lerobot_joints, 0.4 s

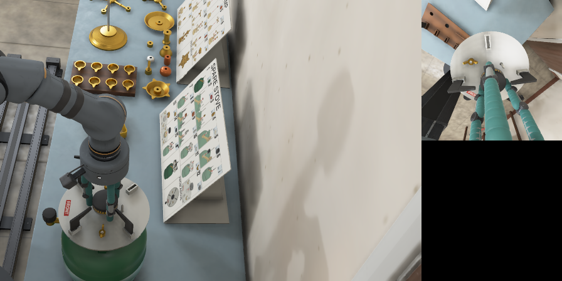R joints 50 -61 23 105 -16 60 -87, 506 -57 287, 1 0 -100, 99 -14 1, 55. Torso joints 832. Camera 568 -783 1391, 13 64 -76, 99 -3 15
{"j1.pos": 50.3, "j2.pos": -60.9, "j3.pos": 23.0, "j4.pos": 105.4, "j5.pos": -16.0, "j6.pos": 59.8, "j7.pos": -87.4, "grip.pos": 43, "t1.pos": 831.8}

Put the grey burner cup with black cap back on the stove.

{"j1.pos": 50.6, "j2.pos": -61.2, "j3.pos": 23.1, "j4.pos": 106.0, "j5.pos": -15.6, "j6.pos": 58.7, "j7.pos": -87.2, "grip.pos": 36, "t1.pos": 831.9}
